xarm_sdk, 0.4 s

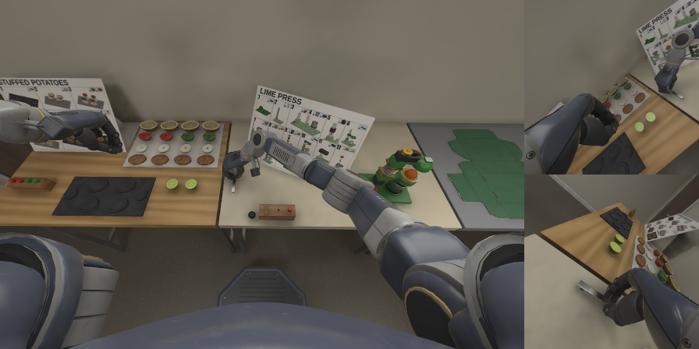R 521 116 15, 0 4 -100, 1 100 4, 7, tips 15 36 124, 24 58 125, 6 58 125, -10 40 62, -21 40 56. L 399 360 334, 0 0 -100, -99 17 0, 0, tips 16 -49 121, 21 -54 126, 6 -47 124, -10 -43 56, -22 -42 51. Base. Head 0 58. Camera 102 2 699, 53 0 -85, 0 -100 0
right.set_servo_cartesian([521.5, 115.7, 15.2, 177.5, 0.1, 179.5])
right.set_gripper_position(59)
right.move_thumb(14.9, 36.0, 124.0)
right.move_index(24.0, 57.6, 125.3)
right.move_middle(5.9, 57.8, 125.0)
right.move_ring(-9.7, 40.3, 61.6)
right.move_little(-20.8, 39.6, 56.0)
left.set_servo_cartesian([398.6, 359.7, 333.8, 179.8, -0.2, -99.7])
left.set_gripper_position(0)
left.move_thumb(15.7, -49.0, 121.3)
left.move_index(20.7, -53.9, 125.7)
left.move_middle(6.2, -47.1, 123.7)
left.move_ring(-10.1, -42.7, 55.6)
left.move_little(-21.9, -41.8, 50.6)
base.move(0.0, 0.0, 0.0)
head.move(0.0, 57.9)

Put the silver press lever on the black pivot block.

right.set_servo_cartesian([521.7, 115.8, 25.2, 177.4, 0.1, 179.5])
right.set_gripper_position(0)
right.move_thumb(16.9, 56.1, 116.3)
right.move_index(21.9, 47.0, 121.4)
right.move_middle(5.3, 48.3, 120.8)
right.move_ring(-9.6, 41.3, 56.9)
right.move_little(-21.1, 40.6, 52.7)
left.set_servo_cartesian([398.7, 359.6, 333.7, 179.8, -0.2, -99.7])
left.move_thumb(19.2, -74.5, 106.7)
left.move_index(19.6, -36.2, 117.7)
left.move_middle(4.1, -34.2, 115.7)
left.move_ring(-10.2, -42.6, 55.7)
left.move_little(-21.5, -41.7, 50.5)
base.move(0.0, 0.1, 0.0)
